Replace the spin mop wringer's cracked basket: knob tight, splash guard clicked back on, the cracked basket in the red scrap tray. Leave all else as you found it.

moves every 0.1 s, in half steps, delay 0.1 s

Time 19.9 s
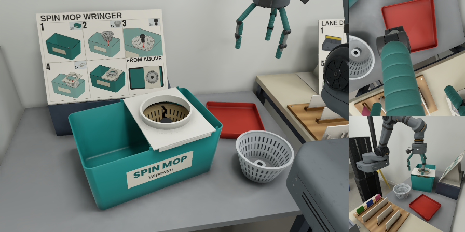C537 R565588455501600504451497587128e577497397

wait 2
R500498500e501506499
Re501512496
Re501516496
Re501520496
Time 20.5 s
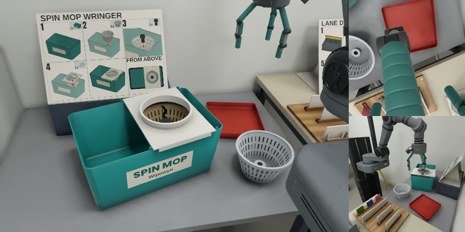C537 R565588455501600505451496587128e577498396

Re503526494
Re503532494
Re504534496
Re503536497
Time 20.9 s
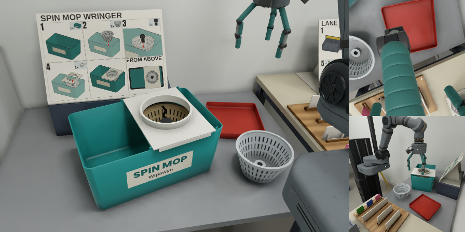C537 R565588455501600505450496587128e578504395

Re501538499
Re503540500
Re504542501
Re503544503
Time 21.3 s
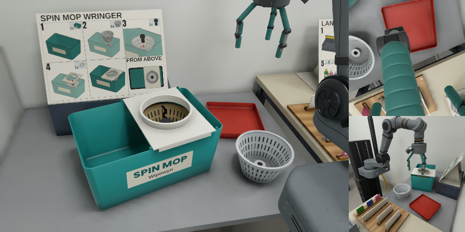C537 R565588455501600505450496587128e579512394

Re501544504
Re501542507
Re501538507
Re500532508
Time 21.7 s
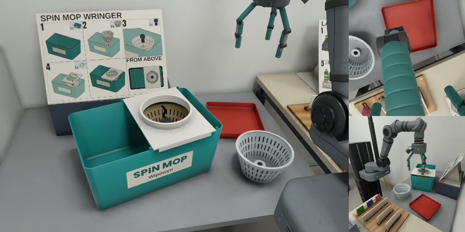C537 R565588455501600505450496587128e579521395

R499502501e500528508
R499502501e500522506
Re500514503
hold
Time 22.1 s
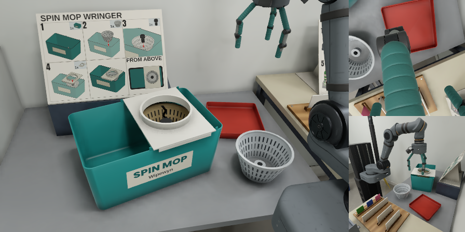C537 R565588455501600505450496587128e579527396

hold
hold
R482508493497518506494
R459514484494536514485
R442516478494548520500
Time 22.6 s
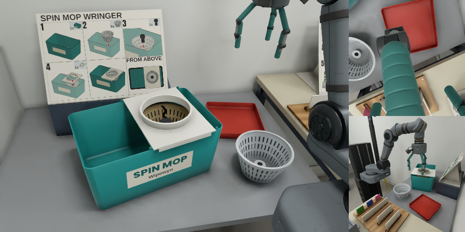C537 R563589454499600504455496589126e579528396

R434518475493556524483
R430518474493560527500
R430520474493560527485
R430518474491560525500
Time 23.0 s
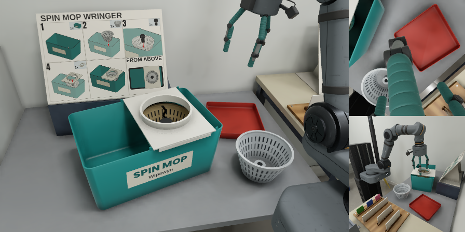C537 R550593449483599501495498600103e577526392

R430518474493560524484
R430518474493562524500
R432518474491562525484
R431518475490560527500
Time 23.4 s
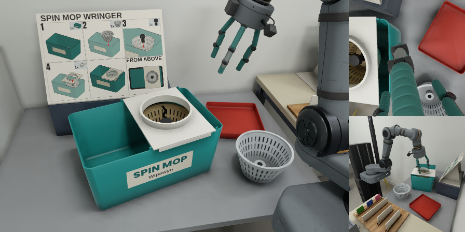C537 R532597442465593507545510589082e572523378

R431518475488558528486
R431518475486558528500
R431518475483558528485e471500456
R431518475481554530500
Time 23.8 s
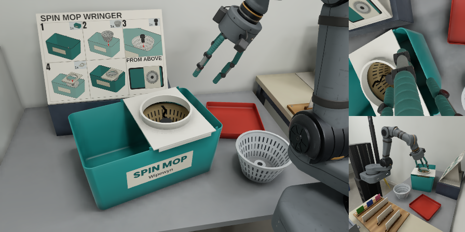C537 R519601437453587515572528564065e569522371

R434516475481550530490
R448512481483540525500
R463510486487528518500
R480506491493514510500
